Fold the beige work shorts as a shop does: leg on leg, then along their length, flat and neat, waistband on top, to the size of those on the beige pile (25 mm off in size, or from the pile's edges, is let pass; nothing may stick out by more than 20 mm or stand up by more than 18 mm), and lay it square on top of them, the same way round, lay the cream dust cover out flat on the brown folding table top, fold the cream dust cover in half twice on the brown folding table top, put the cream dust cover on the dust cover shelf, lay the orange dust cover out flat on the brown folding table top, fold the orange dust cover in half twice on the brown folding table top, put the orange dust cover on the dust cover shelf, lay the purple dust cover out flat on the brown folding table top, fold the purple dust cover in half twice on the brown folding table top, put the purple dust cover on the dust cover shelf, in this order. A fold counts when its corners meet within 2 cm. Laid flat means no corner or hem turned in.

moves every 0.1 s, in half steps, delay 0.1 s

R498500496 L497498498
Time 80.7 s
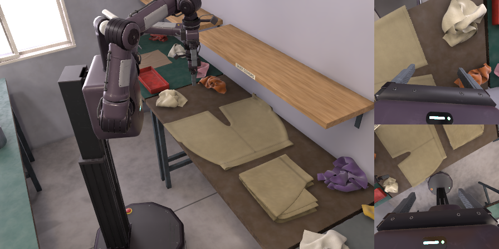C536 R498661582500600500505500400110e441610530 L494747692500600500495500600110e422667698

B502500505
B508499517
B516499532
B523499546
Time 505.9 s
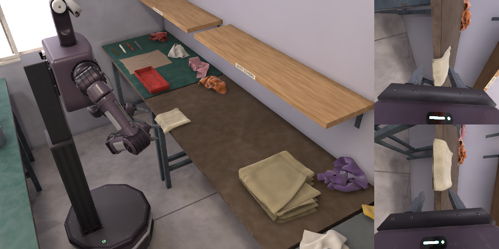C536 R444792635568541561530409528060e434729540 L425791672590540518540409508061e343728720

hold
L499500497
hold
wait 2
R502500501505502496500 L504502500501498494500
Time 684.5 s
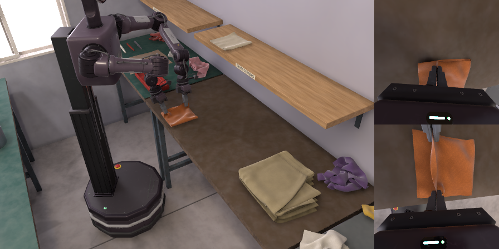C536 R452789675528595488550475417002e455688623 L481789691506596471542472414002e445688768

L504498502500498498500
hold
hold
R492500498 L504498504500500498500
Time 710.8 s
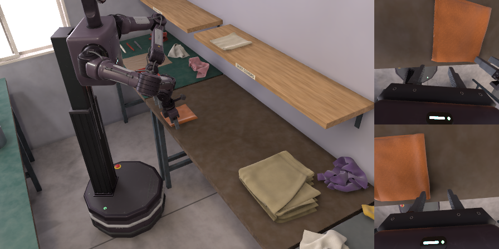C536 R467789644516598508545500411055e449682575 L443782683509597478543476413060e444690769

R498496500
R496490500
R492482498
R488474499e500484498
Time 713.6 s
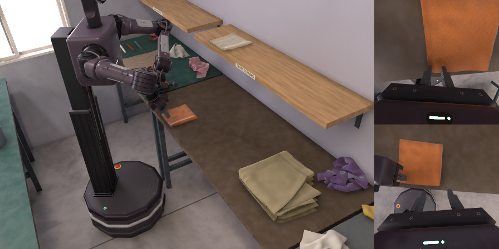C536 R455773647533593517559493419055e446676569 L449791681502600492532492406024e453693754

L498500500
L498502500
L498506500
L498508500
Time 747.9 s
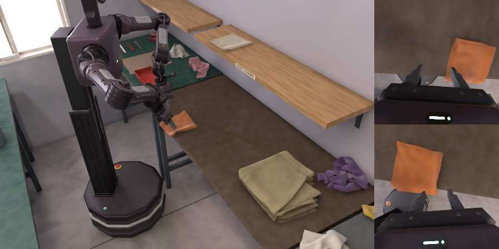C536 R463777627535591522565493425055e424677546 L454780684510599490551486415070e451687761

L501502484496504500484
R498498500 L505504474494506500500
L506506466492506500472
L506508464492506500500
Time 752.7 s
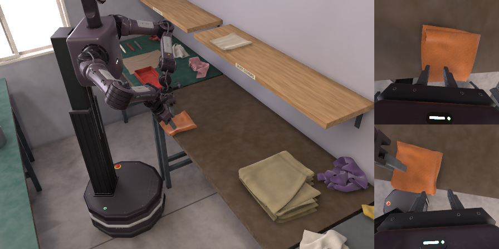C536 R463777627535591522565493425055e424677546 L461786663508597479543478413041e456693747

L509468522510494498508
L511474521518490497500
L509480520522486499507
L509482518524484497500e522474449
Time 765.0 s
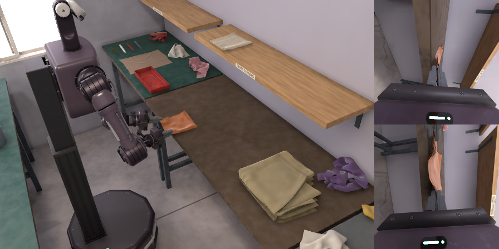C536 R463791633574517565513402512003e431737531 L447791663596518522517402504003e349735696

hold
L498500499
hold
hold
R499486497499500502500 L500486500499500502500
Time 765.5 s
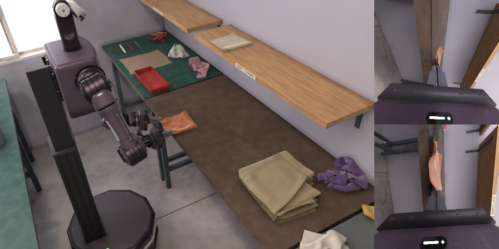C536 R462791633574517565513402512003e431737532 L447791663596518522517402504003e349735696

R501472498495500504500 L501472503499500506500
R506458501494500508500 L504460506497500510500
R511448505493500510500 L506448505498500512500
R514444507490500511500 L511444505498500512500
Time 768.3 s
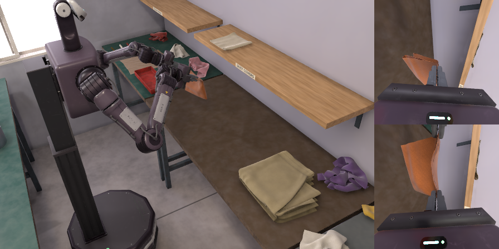C536 R501720652565550557538413532003e446732546 L485720683585550519548413511003e367719711

R530452516 L530454516
R530452516 L530452516
R530452516 L530454516
R530454516 L532454516
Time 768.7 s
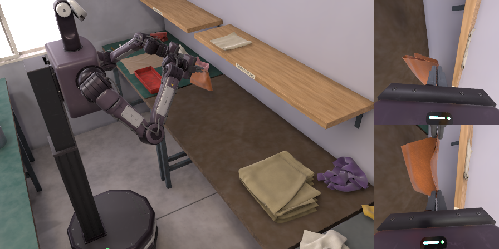C536 R508710656565550557538413533003e448731560 L493711686585550519548413511003e378718708

R528458515 L528456515
R521468511 L520466510
R513478505 L512478504
R504488500 L504488500
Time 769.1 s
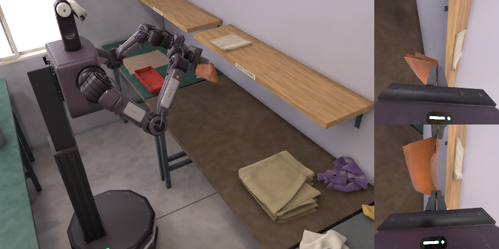C536 R515702659565550557538413533003e450728568 L499703690585550519548413511003e385714706

R498494499
hold
hold
L498498499
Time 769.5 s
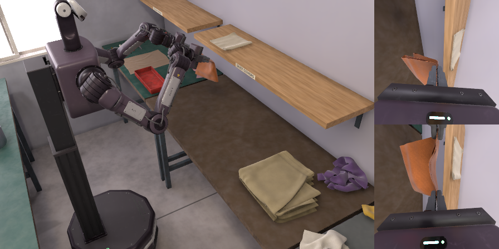C536 R515701660565550557538413533003e450727568 L499702690585550519548413511003e385714706

hold
R499498497
R500498496
hold
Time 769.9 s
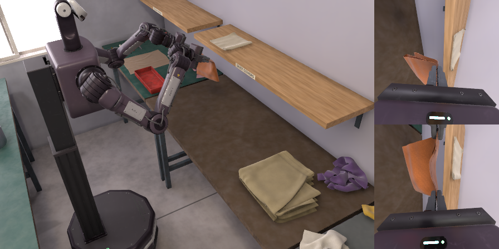C536 R515702660565550557538413533003e450727568 L499702690585550519548413511003e385714706

hold
hold
R496494498 L496494498e503490504
R496486498e507484499 L496486498e503482504
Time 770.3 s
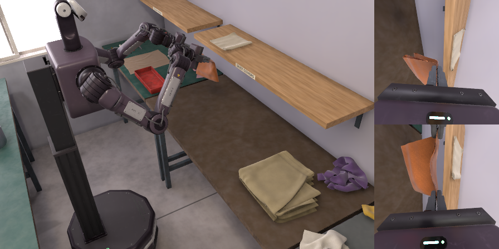C536 R515702659565550557538413533003e450727568 L499702690585550519548413511003e385714707

R498474499e506470496 L498476499e504472502
R499464497e504462497 L497464496e503462499
R497454496e503456504 L496454498e506456496
R496446498e503454513 L496446498e512454495
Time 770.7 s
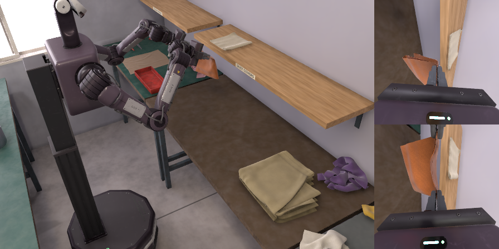C536 R515696660566550557538413532003e451722568 L500697690585550519548413511003e386709707

R496450498e503456508 L496452498e510456498
R496462498e504458497 L498460499e503460499
R499464497e503458495 L498462499e500460500
R499460497e504458497 L496460498e502458501
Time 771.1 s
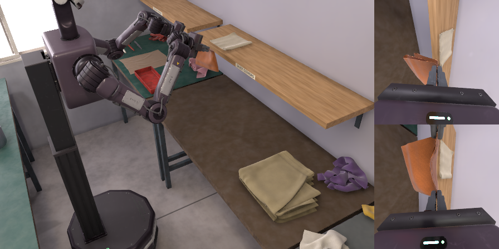C536 R515685659565550557538413533003e451711570 L500686690585550519548413511003e387697706

R496460498e504458497 L496462498e502458501
R496460498e504458497 L496460498e503458499
R497458496e503458499 L496458498e504458500
R497462496e504458497 L496460498e503460499
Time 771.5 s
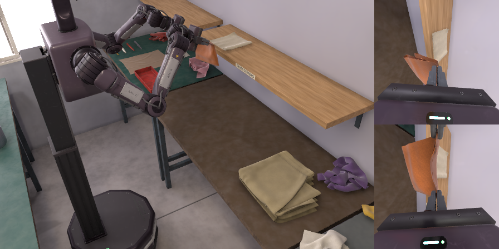C536 R515676659565550557538413532003e451703570 L499677690585550519548413511003e387689706

R498462499e504458497 L499460497e503460499
R498462499e504458497 L499462497e502458501
R496460498e505458498 L496460498e502458501
R497460496e504458497 L496460498e503460499
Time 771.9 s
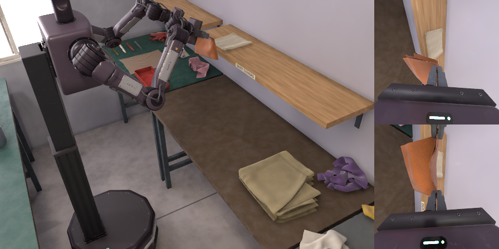C536 R515668660565550557538413532003e451694570 L500669690585550519548413511003e387680706

R497460496e504458497 L496460498e503460499
R496462498e505458496 L496462498e502460501
R496468498e505460489 L496470498e496462503
R499480497e505468487 L496480498e494470504
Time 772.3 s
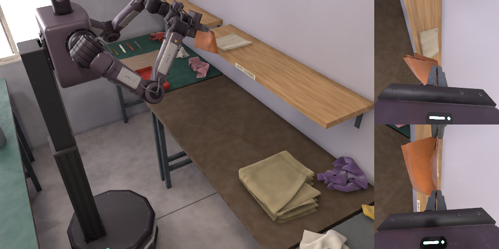C536 R515660659566550557538413532003e451686569 L499660690585550519548413511003e386672707

L496492498500500500500
hold
hold
hold
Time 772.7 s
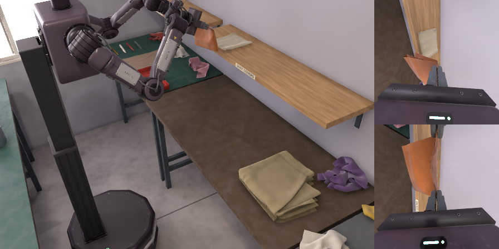C536 R515659659565550557538413532003e451684568 L499659690585550519549413511003e385671707

R496496498
hold
L497496496
hold
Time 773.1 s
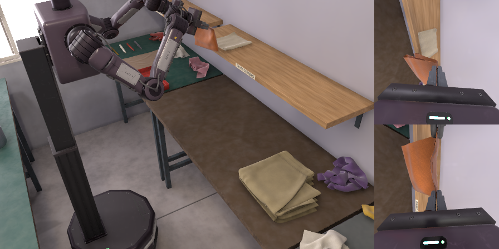C536 R515659659565550557538413533003e451684568 L499659690585550519549413511003e385671707

hold
hold
hold
hold
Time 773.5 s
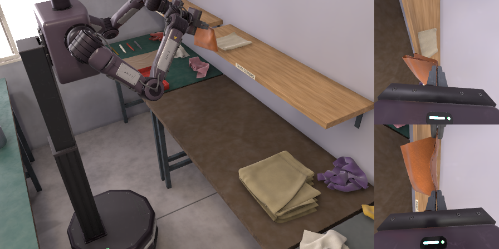C536 R515659659565550557538413532003e451684568 L499659690585550519549413511003e385671707

hold
hold
E500498
E500481
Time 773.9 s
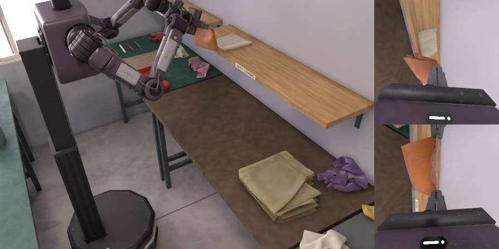C536 R515659659565550557538413533003e451684568 L499659690585550519548413511003e385671707

E500454
E500428
E500419
E500431
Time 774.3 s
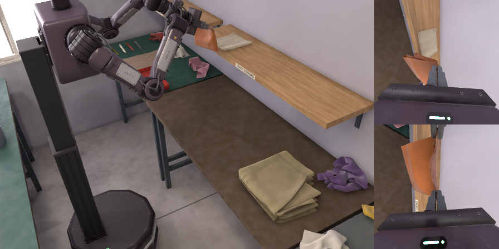C536 R515659659565550557538413532003e451684568 L499659690585550519549413511003e385671707

hold
hold
hold
hold
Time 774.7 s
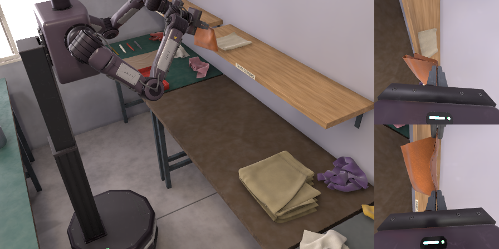C536 R515659659565550557538413532003e451684568 L499659690585550519549413511003e385671707

hold
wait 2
B501499500
B506493500
B515483500
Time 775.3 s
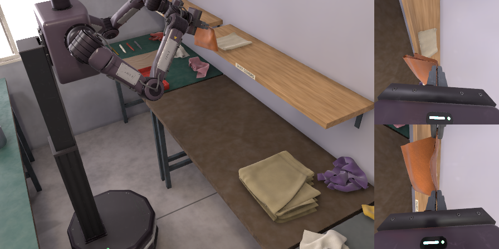C536 R515658659566550557538413533003e451684568 L500659690585550519548413511003e386671707

B523473500
B530465500
B535458500
B538454500
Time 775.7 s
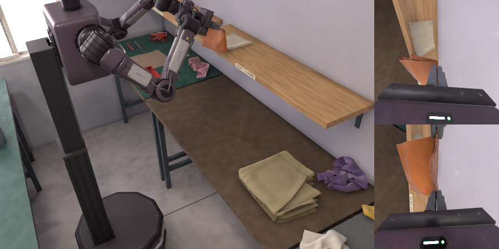C536 R535659652565550557538413533003e470684559 L519659682585550519549413511003e405670699

B539453500
B539454500
B536458500
B532463500
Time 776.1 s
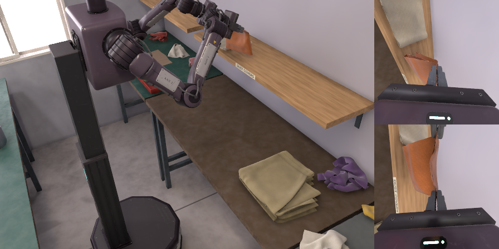C536 R557659642565550557538413532003e489684552 L541659672585550519549413511003e424671691

B526469500
B519477500
R490494502498500499500 B511487500
hold
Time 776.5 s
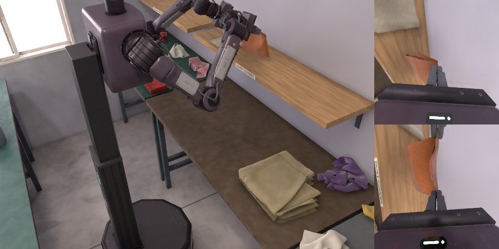C536 R573659635565550557538414533003e507684545 L557659665584550519549413511003e442671683

hold
hold
hold
hold
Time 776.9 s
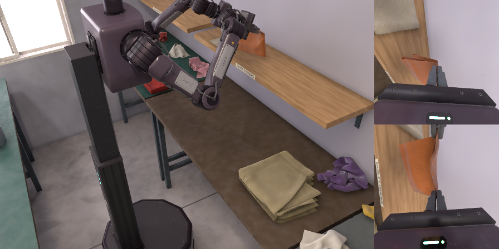C536 R570658637566550556537413533003e507684545 L554659667585549519548413511003e442671683

hold
hold
hold
hold
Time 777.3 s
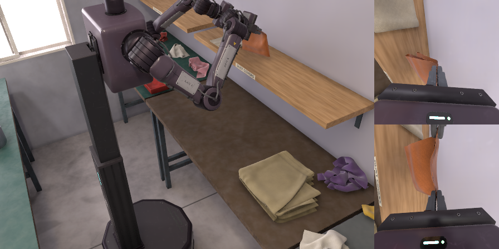C536 R572659636565550556538414533003e507684545 L556659666585550519549413511003e442671683

hold
hold
hold
hold
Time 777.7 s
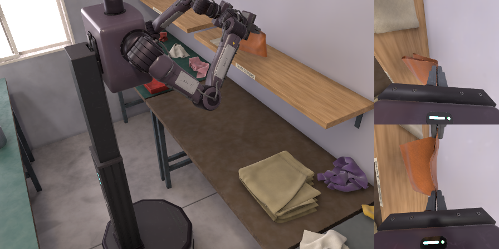C536 R572658636565550556538414533003e507684545 L556659666585550519548413511003e442671683

R508498502 L508498502
R517498506501500498500 L516498508501500498500
R529500513502500496500 L528498515
R536500517504500497500 L536498521502500496500
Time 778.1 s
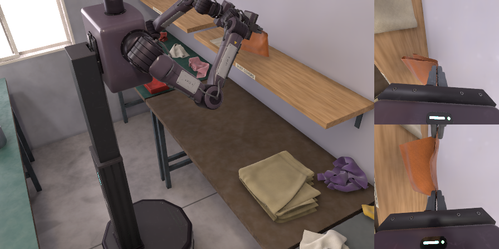C536 R576658638566549557537413533003e511681543 L560659668585549519548413511003e443669684

R540502518 L539498520500500496500
R540502518501500498500 L538500522500500496500
R540500518502500496500 L539498520
R538500517 L537500519
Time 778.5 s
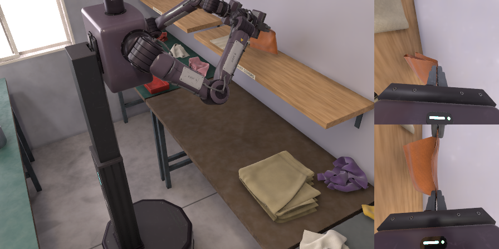C536 R586659643567548557536412531003e516676542 L570659674586547519546412511003e445666685

R538502517 L538500517
R539504520 L538502517
R539506520 L539504520
R537508519 L537510519
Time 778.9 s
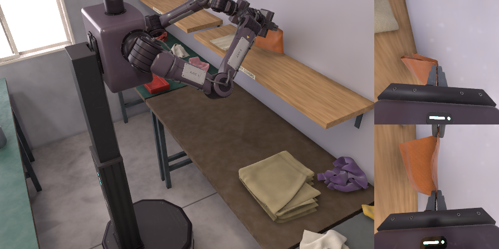C536 R595661648567547557536412531003e519671545 L579660678586547519546412511003e450662683

R536514518 L536514518
R531518514 L530518516
R520516508 L520518508
R508512502 L509512505
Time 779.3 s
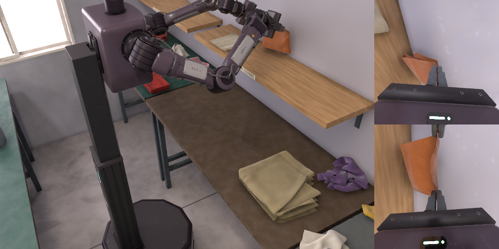C536 R603665651567547558536412531003e520667548 L587665682586547519546412511003e454660681

R500506500 L500504500
R496502498 L495500497
R491502495 L491504495
R488510494 L488510494
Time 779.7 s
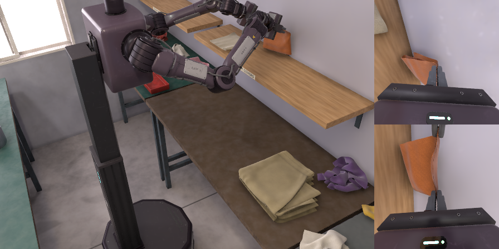C536 R603666651567547558535412531003e520667548 L587666682586547519546412511003e454660681

R482518491 L482518491
R479522489 L479522489
R476524485 L477524488
R473524486 L475524487
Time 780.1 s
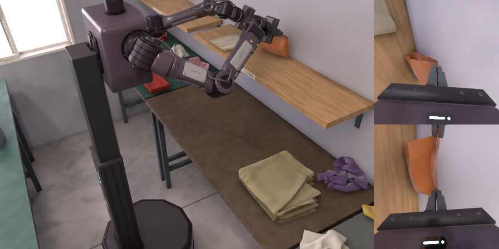C536 R599671649567547558535412531003e518672543 L583671680586547519546412511003e449664683

R475522487499500502500 L475522487499500502500
R475522487 L475522487
R476524485499500502500 L474522489501500503500
R476522485498500504500 L474524489501500503500
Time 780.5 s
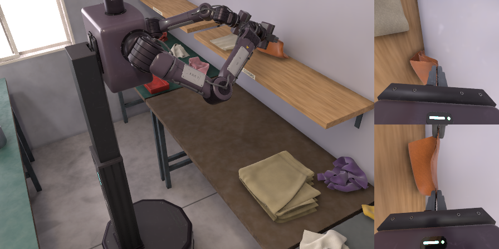C536 R594677647566548557536412531003e516676539 L578676678585548519547412511003e445667684

R475520487 L473522486499500502500
R473522486497500501500 L473522486499500502500
R474522484497500501500 L473522486501500503500
R474522484 L473522486501500503500
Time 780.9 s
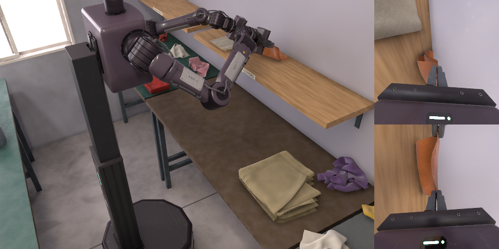C536 R588682644566550557538413533003e514679535 L572682675585549519548413511003e440670685

R475522487499500502500 L475522487499500502500
R475524487 L475522487499500502500
R476522485 L475522487
R473522486499500502500 L475522487
